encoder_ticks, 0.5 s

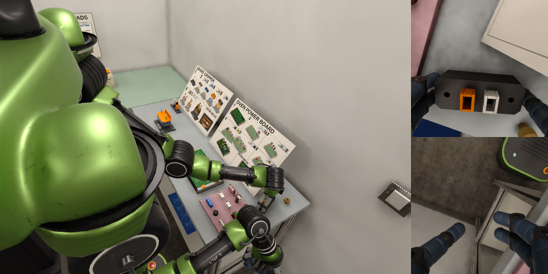R joints 0 -8 120 -34 -90 -125, 433 -284 58, 0 0 -100, -48 88 0, 35, tips 0 -27 145, 12 26 147, -12 26 147. L joints -33 40 48 -34 -65 -119, 655 -89 21, -1 0 -100, 94 33 -1, 95, tips 0 56 145, 12 -56 147, -12 -56 146. Torso joints 674. Base. Camera 95 -411 847, 42 64 -64, 87 -49 7
2049,1957,3414,1657,1022,622,35,0,-27,145,12,26,147,-12,26,147,1670,2498,2592,1663,1306,692,95,0,56,145,12,-56,147,-12,-56,146,674,0,0,2048

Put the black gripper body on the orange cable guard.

2049,1957,3415,1657,1022,622,35,0,-27,145,12,26,147,-12,26,147,1669,2481,2705,1683,1225,637,79,0,40,146,12,-44,148,-12,-42,147,674,0,0,2048
